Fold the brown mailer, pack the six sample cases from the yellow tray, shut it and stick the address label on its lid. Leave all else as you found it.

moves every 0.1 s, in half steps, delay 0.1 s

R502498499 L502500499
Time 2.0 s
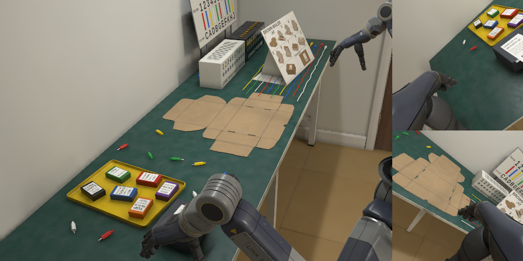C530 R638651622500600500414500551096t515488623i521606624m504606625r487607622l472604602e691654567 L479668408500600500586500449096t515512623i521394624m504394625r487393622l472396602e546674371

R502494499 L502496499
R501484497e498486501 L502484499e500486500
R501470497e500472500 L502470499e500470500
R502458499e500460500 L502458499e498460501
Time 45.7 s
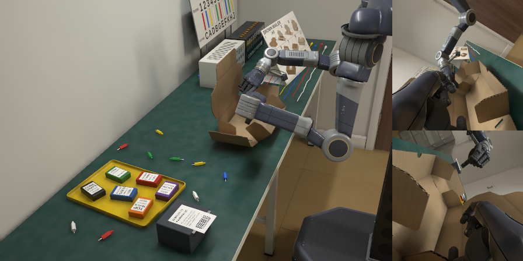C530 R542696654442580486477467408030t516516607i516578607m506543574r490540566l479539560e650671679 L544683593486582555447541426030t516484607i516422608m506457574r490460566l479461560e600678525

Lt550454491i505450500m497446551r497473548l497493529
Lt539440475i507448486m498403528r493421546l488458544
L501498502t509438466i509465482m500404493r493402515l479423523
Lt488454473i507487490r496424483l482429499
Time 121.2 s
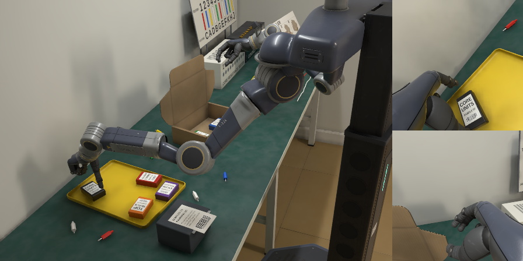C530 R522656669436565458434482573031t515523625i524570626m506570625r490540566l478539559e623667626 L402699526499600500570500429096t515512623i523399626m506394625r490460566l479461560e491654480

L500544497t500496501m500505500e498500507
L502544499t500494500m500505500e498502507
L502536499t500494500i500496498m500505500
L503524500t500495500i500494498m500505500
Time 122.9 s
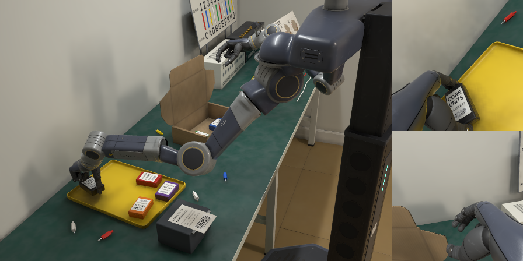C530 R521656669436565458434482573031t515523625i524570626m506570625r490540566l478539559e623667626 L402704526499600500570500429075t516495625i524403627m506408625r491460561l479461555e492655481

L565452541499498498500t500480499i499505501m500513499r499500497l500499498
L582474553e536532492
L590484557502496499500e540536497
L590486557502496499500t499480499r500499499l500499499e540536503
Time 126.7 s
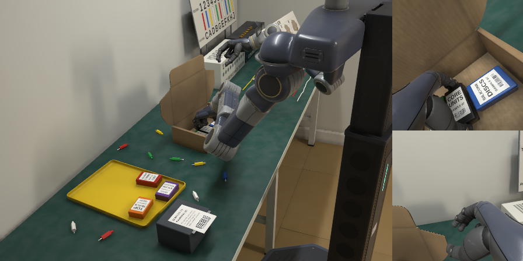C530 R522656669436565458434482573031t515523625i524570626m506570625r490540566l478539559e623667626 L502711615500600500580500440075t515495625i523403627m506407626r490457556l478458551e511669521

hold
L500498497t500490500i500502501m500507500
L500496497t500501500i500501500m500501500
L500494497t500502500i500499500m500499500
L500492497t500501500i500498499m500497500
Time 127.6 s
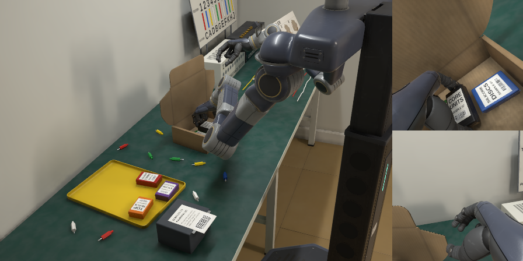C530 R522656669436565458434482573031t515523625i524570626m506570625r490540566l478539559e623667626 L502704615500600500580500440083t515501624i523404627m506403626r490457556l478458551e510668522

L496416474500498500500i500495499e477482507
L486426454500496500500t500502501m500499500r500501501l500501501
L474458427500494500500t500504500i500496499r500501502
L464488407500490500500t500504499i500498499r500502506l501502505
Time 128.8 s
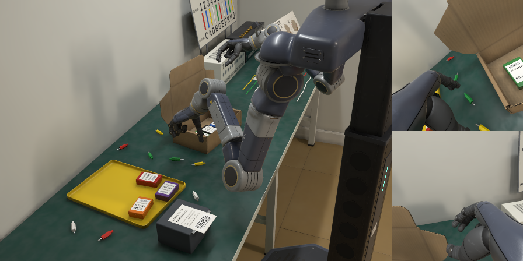C530 R522656669436565458434482573031t515523625i524570626m506570625r490540566l478539559e623667626 L481688565500600500588500453088t515506624i523405627m506401626r490460565l478461559e523678491

L451502405498494501500i500496498
L448504405498494501500i500495498
L448504405500494500500
L448504405500494500500
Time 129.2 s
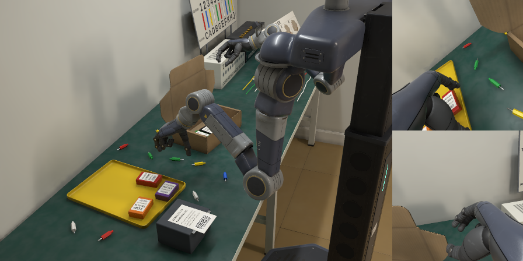C530 R522656669436565458434482573031t515523625i524570626m506570625r490540566l478539559e623667626 L470689544500600500591500458088t515506624i523405627m506401626r490460566l478461560e538682488

L448502405498494501500i501496498e500498484
L449502406i501496498e489494475
L449502406500496500500i501496498
L449502406500494500500i500496498
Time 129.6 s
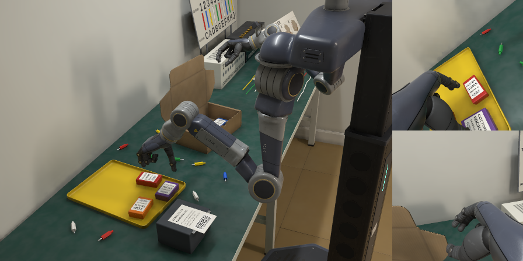C530 R522656669436565458434482573031t515523625i524570626m506570625r490540566l478539559e623667626 L458690524500600500592500461088t515506624i523405627m506401626r490460566l478461560e539681485

L452502412500494500500i500496498
L457502421500496500500i500496498
L466502437500496500500i500496498
L476500455i500496498e487490477
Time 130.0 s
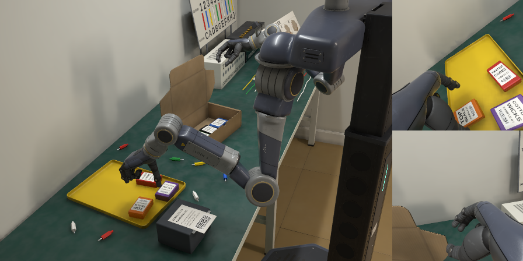C530 R522656669436565458434482573031t515523625i524570626m506570625r490540566l478539559e623667626 L447690505501600500593500464088t515506624i523405627m506401626r490460566l478461560e535679478

L489500475498498501500i501496498e494494484
Li501495498
Li501495498
hold
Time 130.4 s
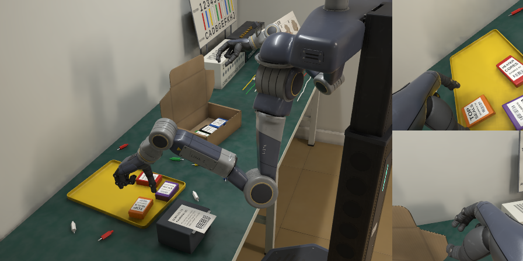C530 R522656669436565458434482573031t515523625i524570626m506570625r490540566l478539559e623667626 L445690501500600500594500465088t515506624i524405627m506401626r490460566l478461560e533678475

Li500496498
L502498499i500496498
L502508499t500495500i500496498m500504499
L502526499i500496498
L500544497t500495500i500496498m500505500
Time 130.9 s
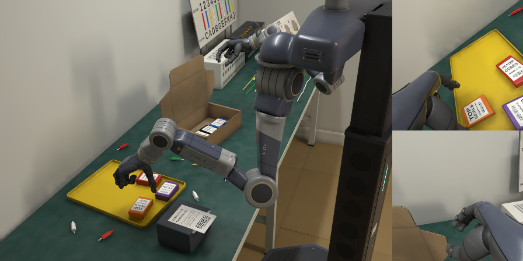C530 R522656669436565458434482573031t515523625i524570626m506570625r490540566l478539559e623667626 L445691501500600500594500465086t515504624i523405627m506402626r490460566l478461560e534678476

L500556497t500495500m500506500
L502560499t500495500i501496498
L502556499t500495500i501491498m500505500
L502544499t500495500m500505500
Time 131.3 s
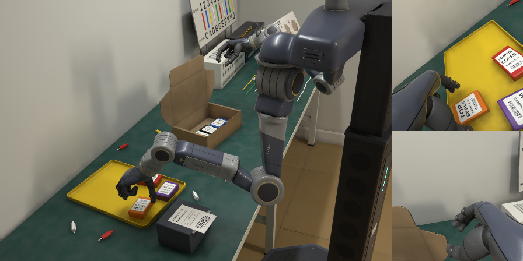C530 R522656669436565458434482573031t515523625i524570626m506570625r490540566l478539559e623667626 L445703501500600500594500465076t515497624i523405627m506409625r490460566l478461560e539680481

L502534499t500496500m500505500
L503520497t500496500m500505500
L503508497t500496500m500505500
Lt500496500m500505500
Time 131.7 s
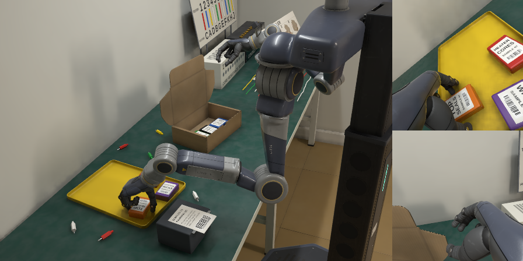C530 R522656669436565458434482573031t515523625i524570626m506570625r490540566l478539559e623667626 L445711501500600500594500465071t515492624i524398626m506415625r490460566l478461560e542681484

Lt500496500m500505500
Lt500496500m500505500
L500498500m500505500
Lt500497500m500505500
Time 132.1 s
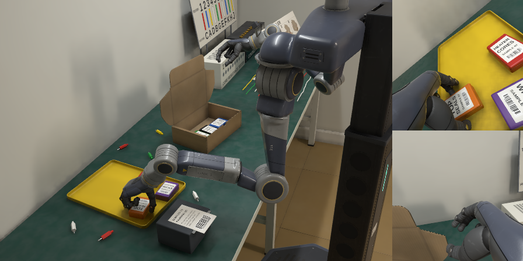C530 R522656669436565458434482573031t515523625i524570626m506570625r490540566l478539559e623667626 L445711501500600499594500465063t515488624i524398626m506421625r490460566l478461560e542682484

Lt500497500m500505500
Lt500498500i499500500m500501500
Lt500490499i500504501m500504499r500499498l500499498
Lt501483498i500507502m500507498r500500497l501500497
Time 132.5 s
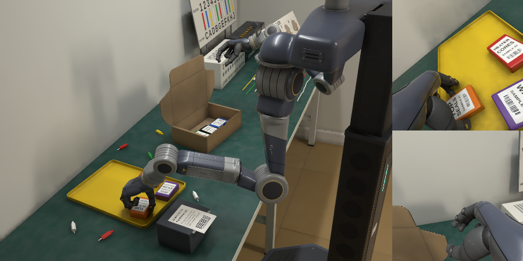C530 R522656669436565458434482573031t515523625i524570626m506570625r490540566l478539559e623667626 L445711501500600499594500465061t515487625i524398626m506424626r490460566l478461560e542682484

Lt501481497i500508502m500509497l501499497
Li500506501m500512497r500500497l501499497
Lt499485497m500514496r500500497
Lm500515496l500500498
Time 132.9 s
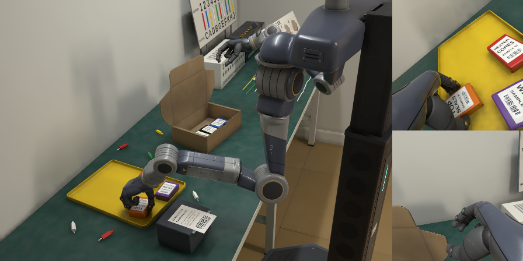C530 R522656669436565458434482573031t515523625i524570626m506570625r490540566l478539559e623667626 L445711501500600499594500465052t517481624i523408628m506422625r491460563l479460556e542682484

Lt499485497i500501500m500516496r500500497l500500498
Ll500500498
L503500500
Lt498485497r499499498l500499498
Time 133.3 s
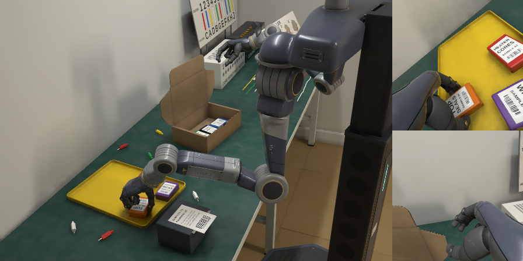C530 R522656669436565458434482573031t515523625i524570626m506570625r490540566l478539559e623667626 L445711501500600499594500465050t517481624i523410628m506422625r491460559l479460553e542682484

hold
L502496499
L502474499r500499499l500499499
L501448502
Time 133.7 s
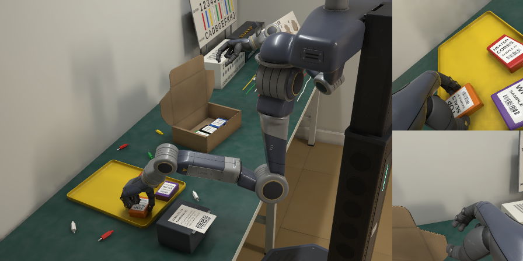C530 R522656669436565458434482573031t515523625i524570626m506570625r490540566l478539559e623667626 L445710501500600500594500465050t516481624i523410628m506422626r490459557l478459552e542682484

L512434519500502500500e483494478
L526434541r500499499e487496485
L540452566500504500500
L550472584502506499500
